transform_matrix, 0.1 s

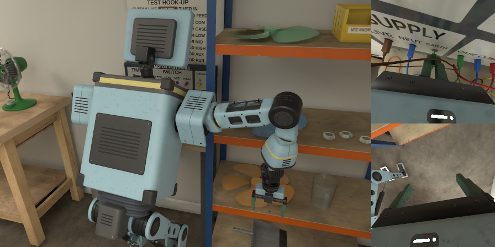R 103 -545 713, 0 -1 -100, 0 -100 1, 110. L 592 274 936, 66 6 -75, 9 -100 0, 11. Base. Camera -915 -597 1611, 83 34 -44, 37 -93 -3
right matrix: 1.000 0.005 -0.003 0.103 0.005 -1.000 -0.012 -0.545 -0.003 0.011 -1.000 0.713; gripper: 0.110
left matrix: 0.749 0.094 0.656 0.592 0.072 -0.996 0.060 0.274 0.659 0.003 -0.752 0.936; gripper: 0.011
base: 0.000 0.000 0.000

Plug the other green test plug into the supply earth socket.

right matrix: 1.000 0.005 -0.004 0.104 0.005 -1.000 -0.011 -0.545 -0.004 0.011 -1.000 0.713
left matrix: 0.745 0.091 0.660 0.600 0.071 -0.996 0.057 0.274 0.663 0.004 -0.749 0.935; gripper: 0.000
